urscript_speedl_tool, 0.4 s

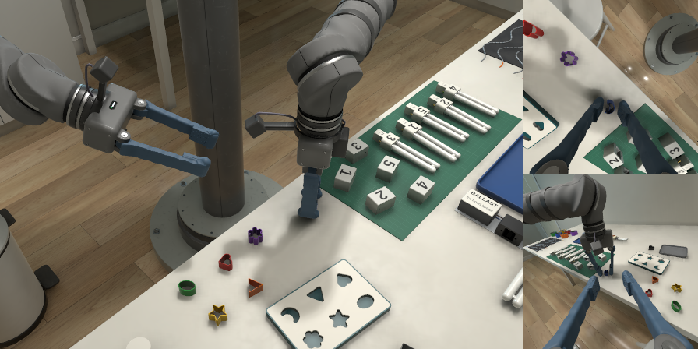R -87 480 541, 93 36 -12, -12 0 -99, 46. L 82 596 551, 0 100 0, 19 0 98, 29. Camera 1395, 0 70 72, 100 0 0

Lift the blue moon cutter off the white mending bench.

speedl(in_tool([0.000, 0.000, 0.000, 0.00, 0.00, 0.00]), a=5) # right
rq_move(160) # right
speedl(in_tool([0.000, 0.000, 0.004, 0.00, 0.00, 0.00]), a=5) # left
rq_move(228) # left
